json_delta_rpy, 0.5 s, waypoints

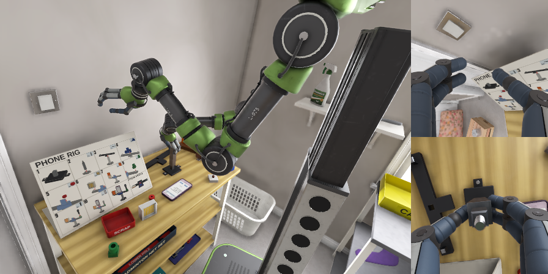R 572 -103 142, -12 -33 -94, -96 28 3, 20, tips 0 -18 144, 12 19 146, -12 19 146. L 670 223 461, 87 19 -46, -28 -59 -76, 34, tips 0 26 145, 12 -25 146, -12 -25 146. Base. Camera 70 772 776, 31 -83 -47, -90 -41 13

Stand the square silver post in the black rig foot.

{"right": {"position": {"x": 0.2, "y": 0.2, "z": -15.6}, "grip": 0.04, "thumb": {"thumb_x": 0.0, "thumb_y": 20.9, "thumb_z": -9.1}, "index": {"index_x": 0.0, "index_y": -17.1, "index_z": -6.1}, "middle": {"middle_x": 0.0, "middle_y": -17.0, "middle_z": -6.1}}, "left": {"position": {"x": 0.0, "y": 0.2, "z": 0.0}, "rotation": {"roll": 0.1, "pitch": 0.0, "yaw": 0.0}, "thumb": {"thumb_x": 0.0, "thumb_y": 0.1, "thumb_z": 0.0}, "index": {"index_x": 0.0, "index_y": 0.1, "index_z": 0.1}, "middle": {"middle_x": 0.0, "middle_y": 0.1, "middle_z": 0.1}}, "base": {"forward": -0.1, "left": 0.3, "turn_left": 0.0}}
